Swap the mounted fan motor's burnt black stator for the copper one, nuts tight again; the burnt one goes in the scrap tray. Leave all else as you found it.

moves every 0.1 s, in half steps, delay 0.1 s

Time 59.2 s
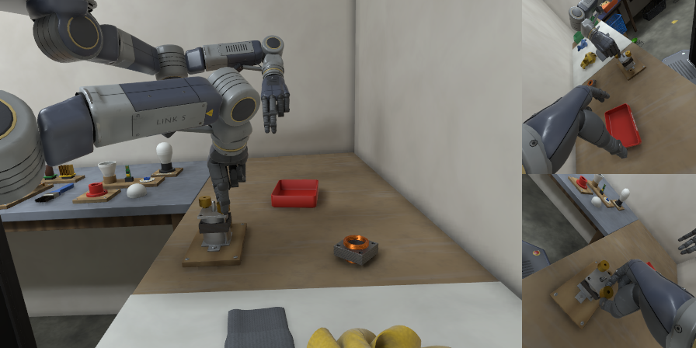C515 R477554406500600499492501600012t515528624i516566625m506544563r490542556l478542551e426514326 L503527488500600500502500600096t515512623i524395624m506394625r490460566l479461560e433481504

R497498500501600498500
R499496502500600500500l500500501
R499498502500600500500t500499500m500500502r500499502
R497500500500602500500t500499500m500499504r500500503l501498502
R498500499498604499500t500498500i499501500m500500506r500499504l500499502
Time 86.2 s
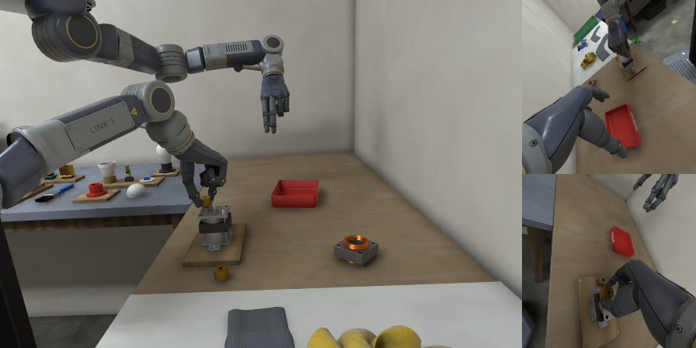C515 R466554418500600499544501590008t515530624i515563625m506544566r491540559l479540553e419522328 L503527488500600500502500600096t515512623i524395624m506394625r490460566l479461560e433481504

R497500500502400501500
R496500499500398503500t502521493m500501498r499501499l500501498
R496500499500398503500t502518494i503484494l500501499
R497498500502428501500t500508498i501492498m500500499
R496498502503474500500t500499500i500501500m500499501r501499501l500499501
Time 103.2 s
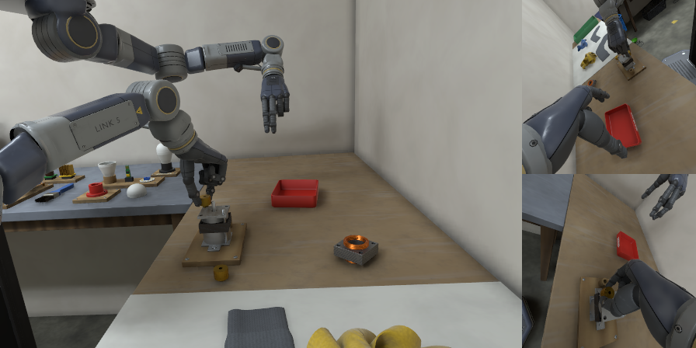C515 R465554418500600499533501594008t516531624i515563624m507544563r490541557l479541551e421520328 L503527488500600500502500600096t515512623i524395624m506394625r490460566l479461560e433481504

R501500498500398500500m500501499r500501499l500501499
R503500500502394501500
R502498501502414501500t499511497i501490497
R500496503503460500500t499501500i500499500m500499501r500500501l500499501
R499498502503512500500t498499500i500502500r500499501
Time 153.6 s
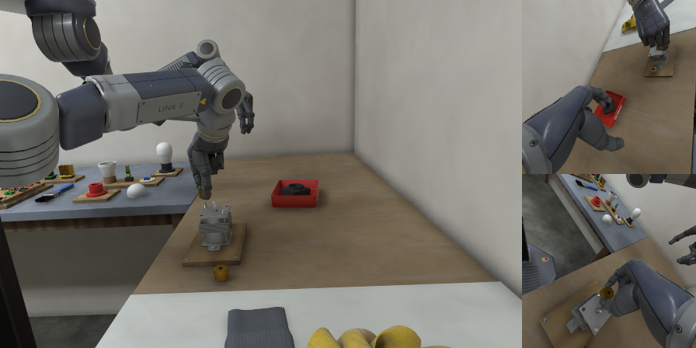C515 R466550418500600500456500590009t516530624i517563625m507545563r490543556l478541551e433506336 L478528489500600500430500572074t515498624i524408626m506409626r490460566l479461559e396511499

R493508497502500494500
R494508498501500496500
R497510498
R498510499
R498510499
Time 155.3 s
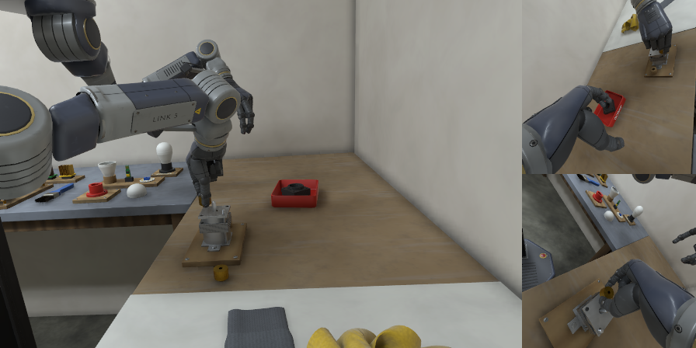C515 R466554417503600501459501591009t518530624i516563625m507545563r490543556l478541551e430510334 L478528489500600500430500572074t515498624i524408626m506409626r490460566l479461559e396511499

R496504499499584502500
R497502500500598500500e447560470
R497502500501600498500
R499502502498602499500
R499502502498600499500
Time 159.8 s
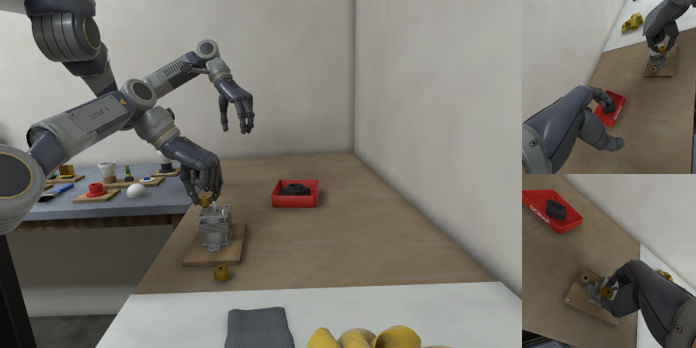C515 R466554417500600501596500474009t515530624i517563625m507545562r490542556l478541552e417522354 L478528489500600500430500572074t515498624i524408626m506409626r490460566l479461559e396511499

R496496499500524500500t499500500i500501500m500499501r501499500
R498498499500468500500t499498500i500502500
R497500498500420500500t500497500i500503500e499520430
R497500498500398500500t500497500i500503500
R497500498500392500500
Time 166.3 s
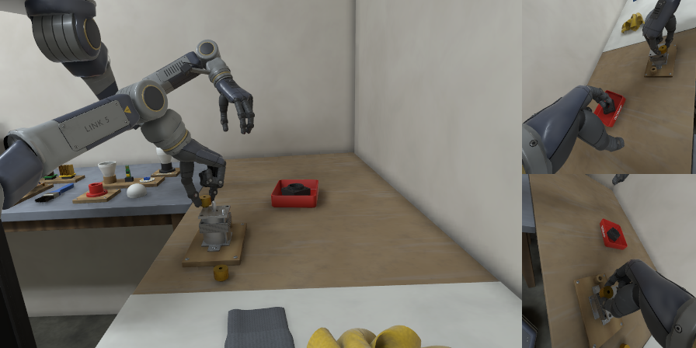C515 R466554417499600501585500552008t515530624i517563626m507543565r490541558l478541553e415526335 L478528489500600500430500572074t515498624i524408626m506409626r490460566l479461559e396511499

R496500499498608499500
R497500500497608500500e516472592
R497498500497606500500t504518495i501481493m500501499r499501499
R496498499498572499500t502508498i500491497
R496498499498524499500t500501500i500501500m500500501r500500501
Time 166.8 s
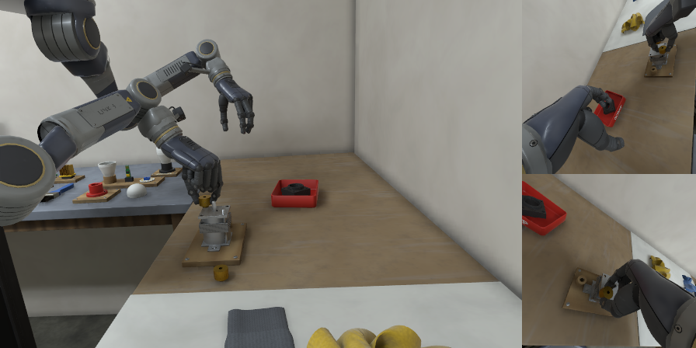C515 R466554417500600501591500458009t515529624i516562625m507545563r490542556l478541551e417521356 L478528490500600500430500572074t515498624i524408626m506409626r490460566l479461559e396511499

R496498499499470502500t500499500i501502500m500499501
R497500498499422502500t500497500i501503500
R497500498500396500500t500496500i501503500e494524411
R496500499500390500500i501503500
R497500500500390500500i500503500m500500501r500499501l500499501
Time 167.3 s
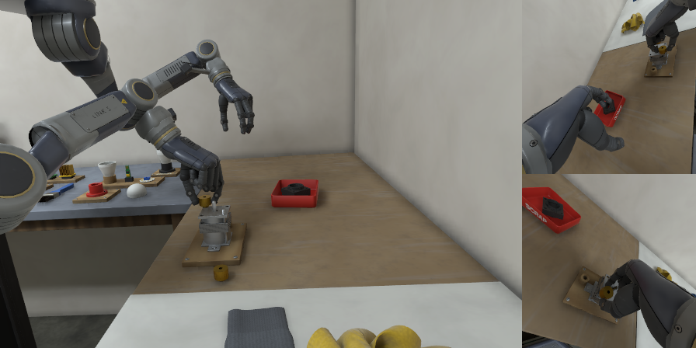C515 R466554417500600500599500512015t515526624i517567626m507544564r490542557l478541551e415526340 L478528489500600500430500572074t515498624i524408626m506409626r490460566l479461559e396511499

R497500500502392501500i499502500m500499505r500499502
R498498499502394501500i498501500m500499507r500499506l501498505e520480447
R500498497502398501500m500499507l501499504
R500498497502400501500m500500505
R498498499502400501500i499500500m500501504r500500502l500500502
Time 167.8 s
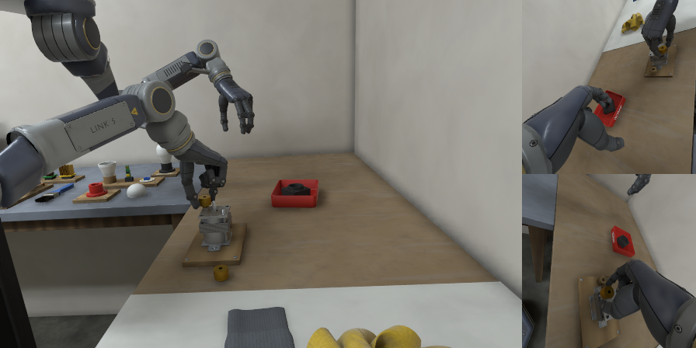C515 R466555417500600499543501590016t515525624i516569626m507543571r490541562l479539556e421520328 L478528489500600500430500572074t515498624i524408626m506409626r490460566l479461559e396511499

R500498497502400501500t500505500i499494500r500500503l500500504
R498498499502396501500
R499496502503408500500i500494500
R497496500503450500500t500504500i500499499
Rt500505499i501492498
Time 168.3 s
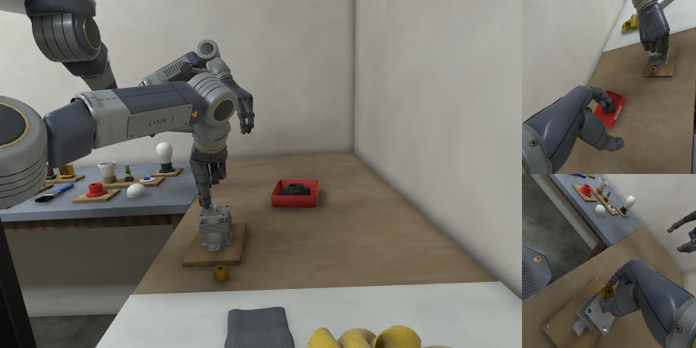C515 R466555418500600500458500591011t515528625i515565626m507544574r490541566l479539560e431509337 L478528490500600500430500572074t515498624i524408626m506409626r490460566l479461559e396511499

Rt501514496i502485496m500500497r500500498l500500498
R497498498500500500500t502521493i504478493r500500497l501500497
R498498499i504478492m500500497
Rt503521493i504478492m500500497r500500497l501501497
Rm500500497r500500497
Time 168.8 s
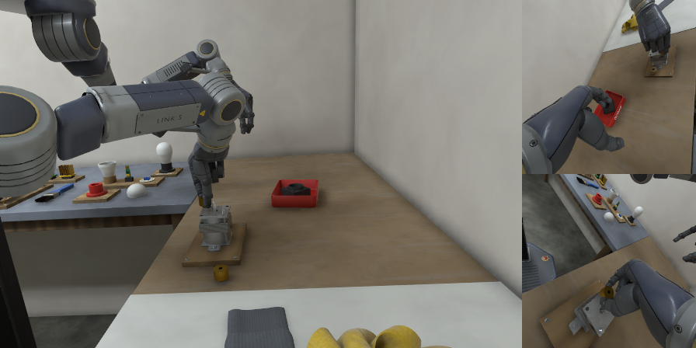C515 R466555418500600500456500590008t515530624i516563626m507544571r490541563l479540557e431509338 L478528489500600500430500572074t515498624i524408626m506409626r490460566l479461559e396511499

R497498498500504500500m500500497l500500498
R497498498498522499500m500500497r499500497l500500498
R497500498498562499500
R497500498498592499500m500500497r500501497l500500498
R497500498500600500500e461542456
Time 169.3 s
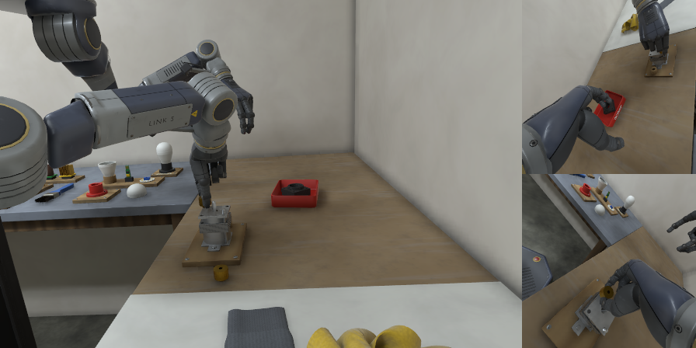C515 R466555417500600499487501599008t515530624i517563626m507544567r490541559l479540554e426515330 L478528490500600500430500572074t515498624i524408626m506409626r490460566l479461559e396511499

R498498499500600500500t504521493m500500497r500501498l500501498
R498498499500598500500
R496500499501600498500
R496498499498604499500m500501499r500501499l500501499
R497498500498606499500
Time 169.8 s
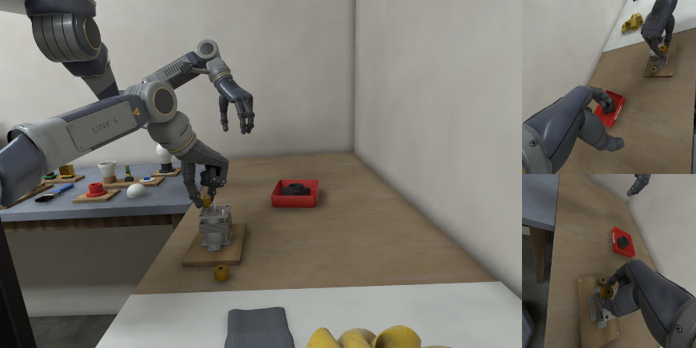C515 R466555417499600501573500568008t515530624i517563626m507544563r490542557l478541552e417525331 L478528489500600500430500572074t515498624i524408626m506409626r490460566l479461559e396511499

R497498500498608499500
R498498499498610499500e511484586
R498498499497610500500
R497498500497608500500t504518494i502482494r500501500
R496498499498570499500t501508498i500492498
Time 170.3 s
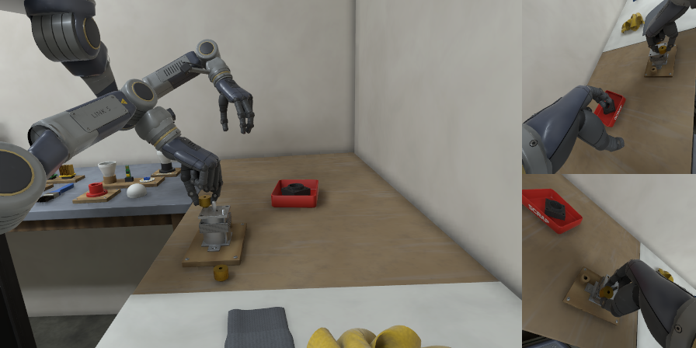C515 R466555417499600501596501472009t515530624i517563626m507545563r490542556l478542551e418521354 L478528489500600500430500572074t515498624i524408626m506409626r490460566l479461559e396511499

R496498499498520499500t500499500i500501500r500499500
R498498499499464502500t500498500i500502500r500499500
R498498499499418502500t500497500i500503500e501520429
R497500498500396500500t500497500i500504500
R495500496500390500500t500496500i500504500m500499504r500499502l500499503
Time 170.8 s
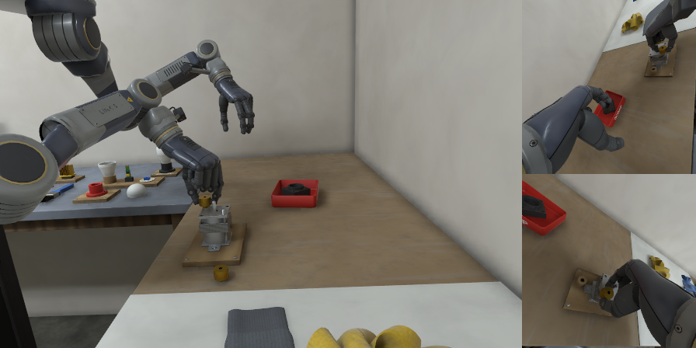C515 R466554418500600500600500493014t515527624i516566626m507545563r490542556l478542551e417524344 L478528489500600500430500572074t515498624i524408626m506409626r490460566l479461559e396511499

R496500499500390500500t500498500m500499506r500499506e497506421
R497500500500390500500i499501500l501498506
R498498499502394501500m499500506l500499503
R498498499502398501500m499500505r500500502l500500503
R498500499502400501500m500500502r500500502l500500502
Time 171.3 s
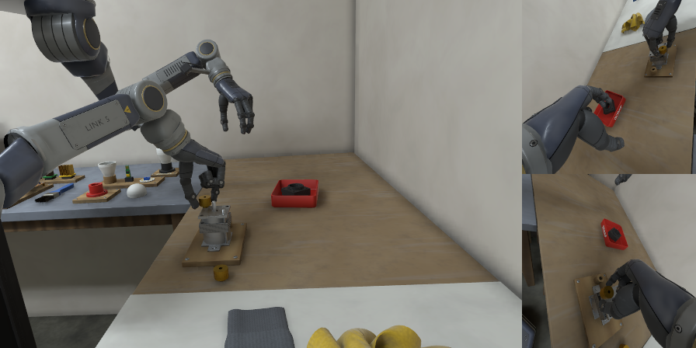C515 R466555417500600499558501582017t515524624i515569626m506544570r490541562l478540556e419522327 L478528489500600500430500572074t515498624i524408626m506409626r490460566l479461559e396511499

R500500497500402503500m500500502
R498498499500400503500t500505500i500493500m500500502r500499503l501499502
R498498499502398501500l501499502
R497496500503414500500t500505500i500492499
R497496500503454500500t500505500i500497499
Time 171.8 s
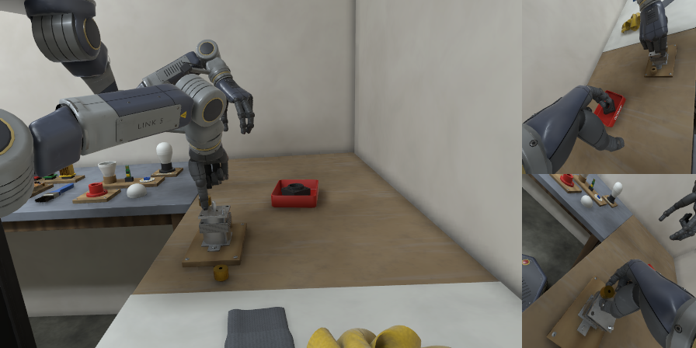C515 R466555417500600499468501595012t515528625i515566626m506544574r491540565l479539559e431509336 L478528490500600500430500572074t515498624i524408626m506409626r490460566l479461559e396511499

Rt501503499i501494498
R498496496500504500500t501511497i502487497m500500498r499501499l500500498
R497498498500510500500t502518494i504479494m500500497r500500497
R498498499500510500500t502522493i504476492m500500497l501500497
R498498499498524499500m500500497r500500497
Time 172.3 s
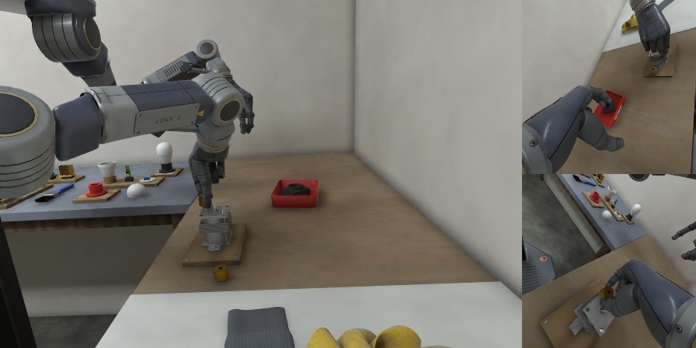C515 R466555418500600500461500592009t514529624i517563626m506544572r490540564l479539558e431509336 L478528489500600500430500572074t515498624i524408626m506409626r490460566l479461559e396511499

R498500496498560499500t503522493i502477491m500500497r500500497l501501497e478528457
R495500496500590500500m500500497r500500497e459546452
R497500498500598500500m500500497r500500497l500500498e446558472
R497500498498598499500m500500497r500500497l500500498
R497500498498600499500
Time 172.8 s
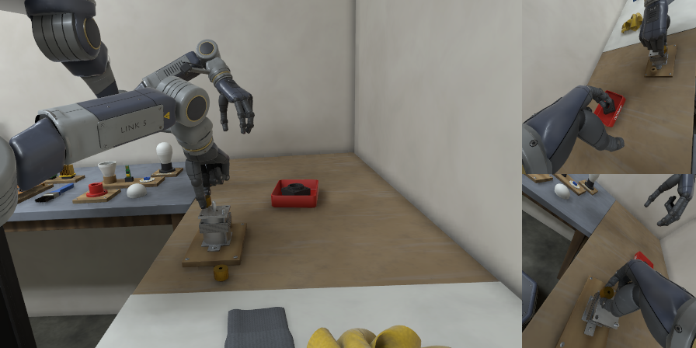C515 R466555418499600500528500596008t514530624i515563626m506544567r491540560l479540554e420521328 L478528489500600500430500572074t515498624i524408626m506409626r490460566l479461559e396511499

R497500498498602499500m500500497r500501498l500501498
R497498498498604499500
R497498498498606499500
R497498498498608499500t504522492m500501498r499501499l500501499
R497498498498608499500
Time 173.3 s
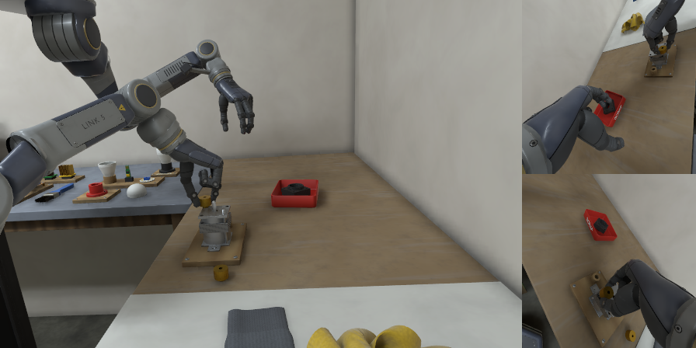C515 R466555418499600501595501530008t515530624i515563626m506544564r491541557l479541552e415526340 L478528489500600500430500572074t515498624i524408626m506409626r490460566l479461559e396511499

R496498499498608499500e516472592
R496498499498602499500t502517495i503481494r500501499
R496498499498564499500t500507498i501493498r500501500
R496498499497514500500t500499500i500501500r500500501
R498498499499458502500t500498500i500502500r500499501
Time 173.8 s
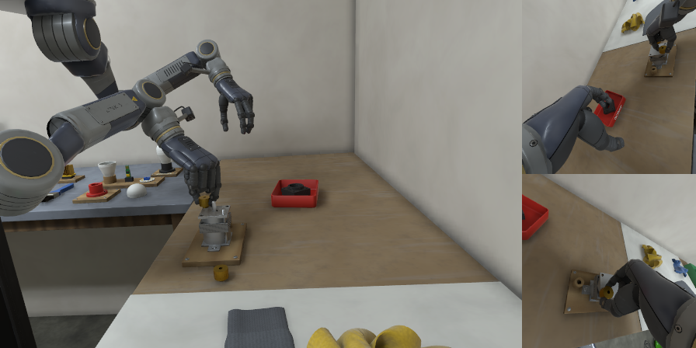C515 R466555417500600501588500453010t515529624i515564626m506545563r490542556l478541551e417521357 L478528490500600500430500572074t515498624i524408626m506409626r490460566l479461559e396511499

R498498499500414500500t500497500i500502500r500499500
R497500498500394500500t500496500i500503500e492526411
R496500499500390500500t500494500i500506499m500498503r500500502l500500502
R496500499502390501500t500497500i500504499m500499504r500501505l500499503
R497498500502392501500t499500500m500499509r500499506e506492435
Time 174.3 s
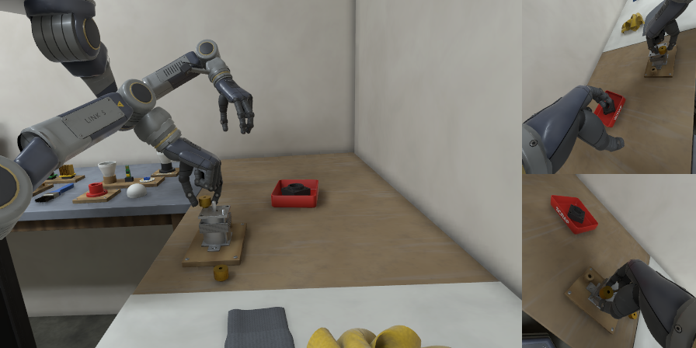C515 R466555417499600499593501536018t515523624i515569626m507544564r490541558l478541552e414527336 L478528489500600500430500572074t515498624i524408626m506409626r490460566l479461559e396511499

R498498499503394500500t500502500m500500508r500499503l501498505
R500498497503398500500i500499500m500500503r500500502
R498500499502400501500m500500502r500500502l500500503
R498500499500400500500m500500502l500500502
R498498499502398501500t500505500i500495500m500500503r500500503l500500502
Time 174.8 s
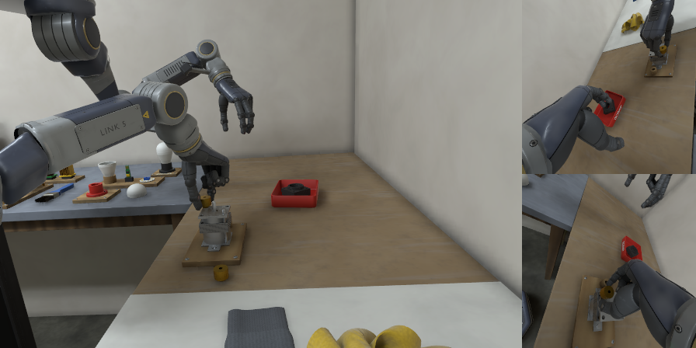C515 R466555417500600499522501598017t515525624i515570625m507543572r490540564l479540558e423518329 L478528489500600500430500572074t515498624i524408626m506409626r490460566l479461559e396511499

R498496499500396503500r500500502
R497494500502418501500t500505500i500495500
R497494500503460500500t500504500i500499500
Rt500504499i501496499
Rt501512497i502488497m500500498r500500498l500500498
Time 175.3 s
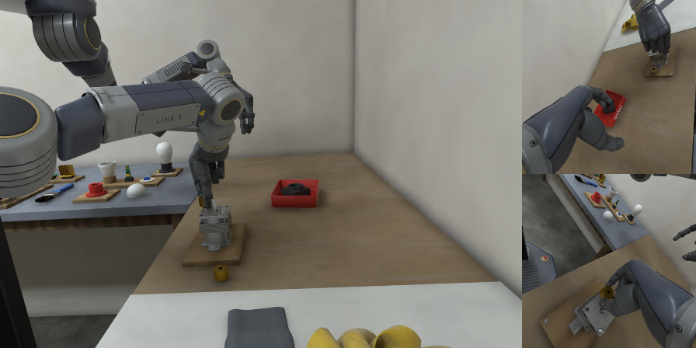C515 R466555418500600500456500590011t515529625i515566626m507543574r490540566l479539560e431509338 L478528490500600500430500572074t515498624i524408626m506409626r490460566l479461559e396511499

R498500499500500500500t502519493i503481493m500500497r500500497l501500497
Rt502520493i503480493m500500497
R497498500t502521493i503479493m500500497r500500497l501501497
Ri503480493m500500497r500500497
Rm500500497l500500498
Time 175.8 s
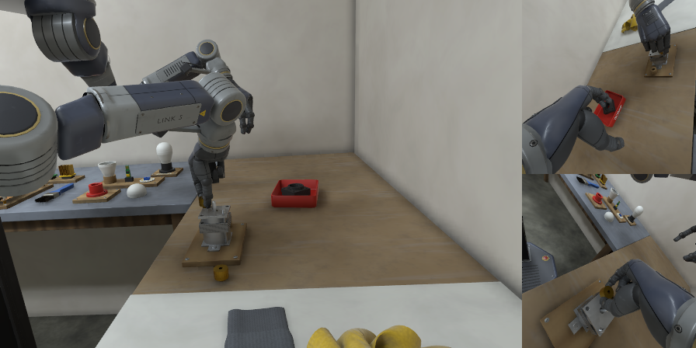C515 R466555418500600500456500590008t515530624i516563625m507544570r490540562l479540556e431509338 L478528489500600500430500572074t515498624i524408626m506409626r490460566l479461559e396511499

Rm500500497r500500497l500500498
R497498500
Rm500500497r500501497l500501498
hold
Rm500500497l500501498
Rm500501498r499501498
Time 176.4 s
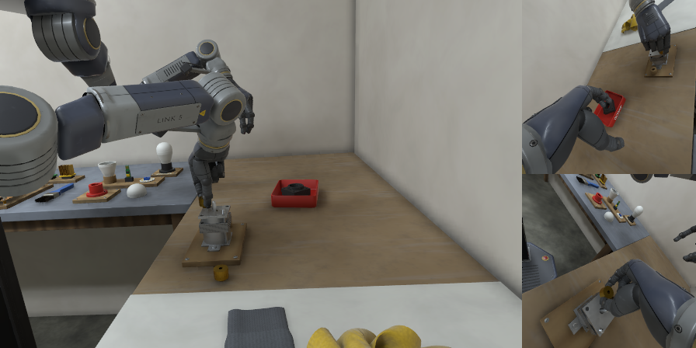C515 R466555418500600500456500590008t515530624i516563625m507544564r490541557l479541552e431509338 L478528489500600500430500572074t515498624i524408626m506409626r490460566l479461559e396511499

R497498500500502500500
R497498500500512500500
R498498499500550500500
R497500498498586499500t503522493m500501499r500502499l500501499e465544444
R497500498500600497500
R497498500501600498500
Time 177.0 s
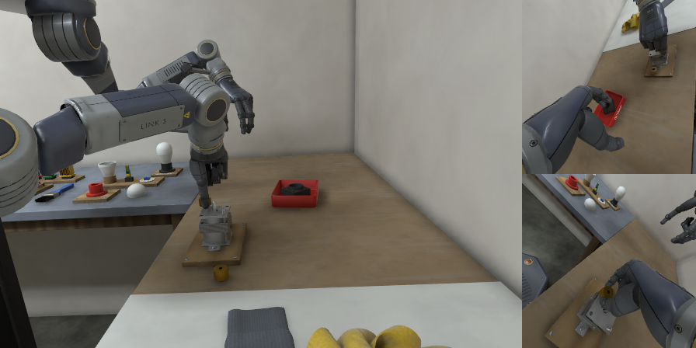C515 R466555417500600499500501600009t515530624i516563625m507545563r490543556l478542551e424517329 L478528489500600500430500572074t515498624i524408626m506409626r490460566l479461559e396511499

R497498500500600500500
R497498500500600500500
R497498500500602500500
R497498500500606500500
R497498500498608499500
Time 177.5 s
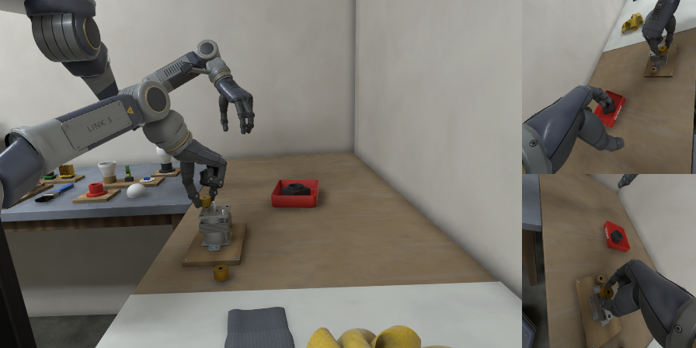C515 R466555418499600500582501557009t515530624i516563625m507545563r490543555l478542551e416526334 L478528489500600500430500572074t515498624i524408626m506409626r490460566l479461559e396511499

R497498500498610499500e510488580
R497498500498610499500t505522492
R498498499498610499500
R497498500497584500500t503511497i501490497
Rt499500500i500501500
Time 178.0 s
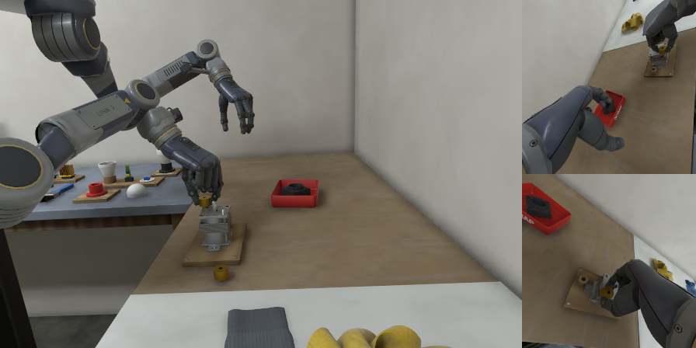C515 R466555418500600501592500461009t515530624i516563625m507545563r490543555l478542551e418521356 L478528489500600500430500572074t515498624i524408626m506409626r490460566l479461559e396511499

R497498500499480502500t499498500i500501500
R497498498499430502500t500497500i500502500e500518436
R497500495499400502500t501496500i501503500
R495500496500392500500
R496500499502390501500t500498500i500502500e494510418
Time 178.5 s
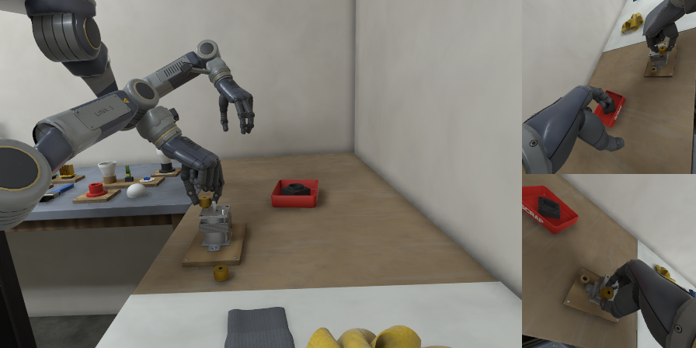C515 R466555418500600500600500508015t514526624i516567625m507545563r490543555l478542551e416525341 L478528489500600500430500572074t515498624i524408626m506409626r490460566l479461559e396511499

R497500500502390501500m500499505r500499502l500499501
R498500499500394500500t500499500i499501500m500499506r500498506l501498505
R498500499500398500500i499501500m500500506r500498504l501497505
R500500497502400501500m499500506r500498507l501498506
R500500497500400503500m499499505l500500503
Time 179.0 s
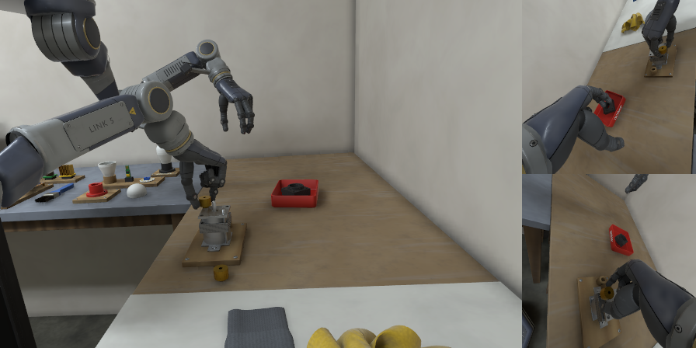C515 R466555418500600499547501588017t514524624i516569625m507545569r490541560l479540555e420521327 L478528489500600500430500572074t515498624i524408626m506409626r490460566l479461559e396511499

R500498497500400503500t501506500i500495500m500499505r500499505l500500504
R498496499502398501500i500495500
R497496500502404501500i500495500
R497496500502442501500t500505500i499500500
R497496500t500507498i501492498m500500499r500500499l501500499
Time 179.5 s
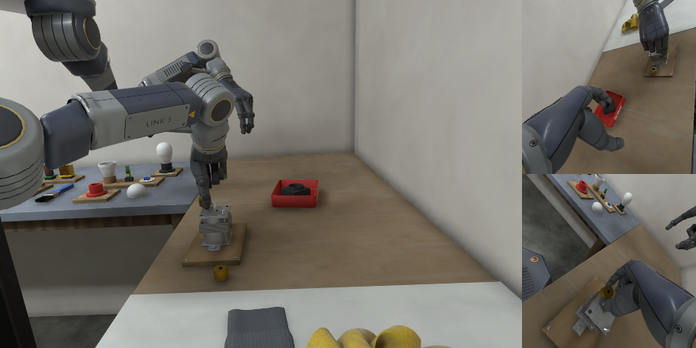C515 R466555418500600499460501592011t515528625i515566626m507544574r490540566l478539560e431508337 L478528490500600500430500572074t515498624i524408626m506409626r490460566l479461559e396511499

R497498498502502501500t501515495i502485495m500500497r500500497l501500497
R496498499500508500500t501520493i503481493
R497498500500510500500i503482494m500500497r500500497
R497498500501516498500t503520494i503482494m500500497r500500497l500500498
R497498498498548499500t503521493i503482494m500500497l501500498e483522463
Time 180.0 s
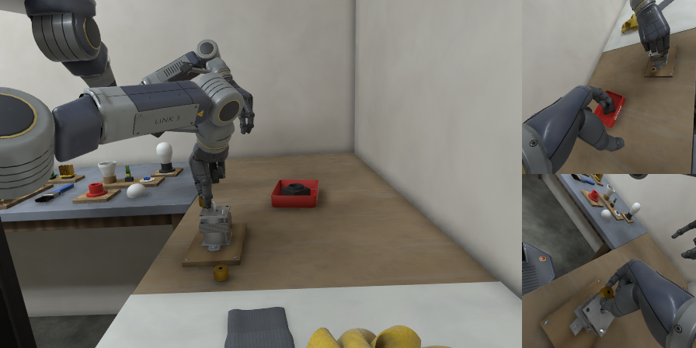C515 R466555418499600500463500593009t515529624i516563625m507544571r490540563l479539557e430510336 L478528489500600500430500572074t515498624i524408626m506409626r490460566l479461559e396511499

R497498498498584499500m500500497r500500497l501501498
R496498499501596498500t503522493i503481493m500500497r500500497l500501498e448558466
R496498499501598498500t503521493m500500497l500500498
R497498500500600500500t504521493m500500497r500501497l500500498
R497498500500600500500
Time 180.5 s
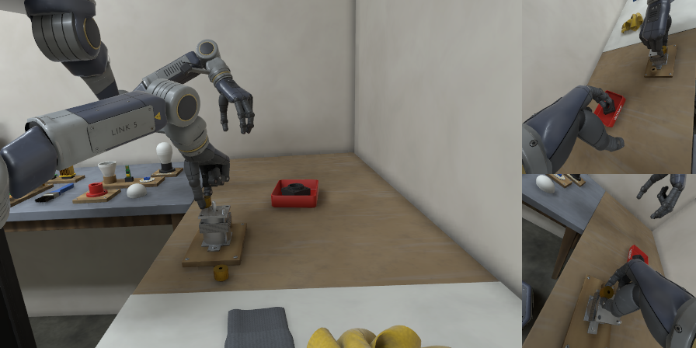C515 R466555417500600500540500591008t514530624i516563625m507544566r490540559l479540553e418523328 L478528489500600500430500572074t515498624i524408626m506409626r490460566l479461559e396511499

R497498500500602500500m500501497l500501498
R496498502498606499500
R496498502498608499500r499501499l500501499
R497498500498608499500
R497498500497608500500
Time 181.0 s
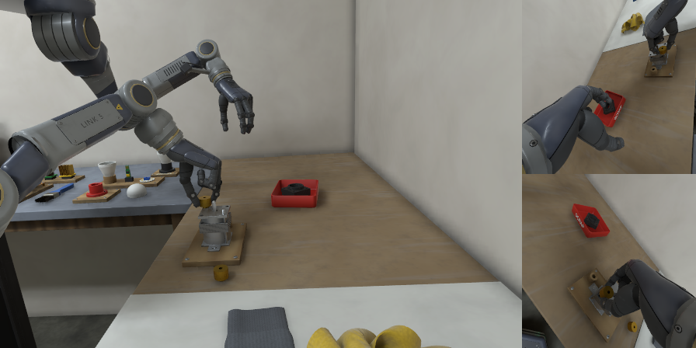C515 R466555418500600501599500516009t513530624i517563625m507545563r490541556l478541551e415526344 L478528489500600500430500572074t515498624i524408626m506409626r490460566l479461559e396511499

R497498500497608500500t508521493r500502499l500501500e519464597
R496496499498580499500
R495496496497536500500
hold
R497498498500502500500t510521493
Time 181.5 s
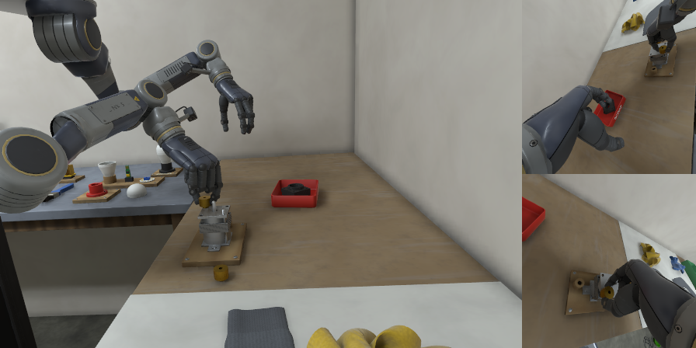C515 R466555418500600500588500452008t512531624i517563625m507545563r490543556l478542551e417521358 L479528490500600500430500572074t515498624i524408626m506409626r490460566l479461559e396511499

hold
Rt509520493
R496498499500498500500t504510497i500491497
R497498498500494500500t499500500i500501500
R498498499500468500500t499498500i500501500
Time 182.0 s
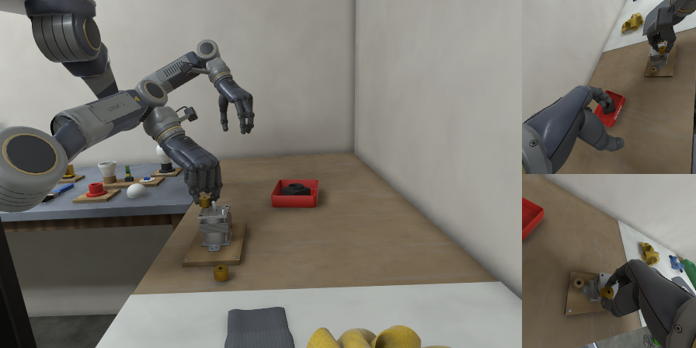C515 R466555418500600500588500453009t513530624i517564625m507545563r490543556l478542551e417521357 L478528490500600500430500572074t515498624i524408626m506409626r490460566l479461559e396511499

R498498499499426502500t500497500i501502500
R497498498500400500500t500497500i500503500
R497500498502392501500e489520412
R497500498502392501500t500498500i500501500m500500501
R498500499501392498500t502500500i498501500m500499508r500498507l501497505
